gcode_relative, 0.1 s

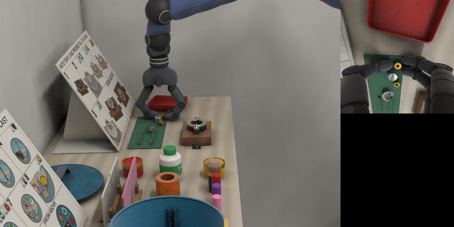R 856 -465 805, 0 0 -100, -100 -10 0, 22, tips 0 -23 158, 15 21 160, -15 21 160. Base. Camera 496 1182 1459, 19 -92 -36, -98 -18 -5

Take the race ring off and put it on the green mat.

G91 G1 X-0.3 Y0.3 Z1.0 A0.0 B0.0 C0.0 S21.6
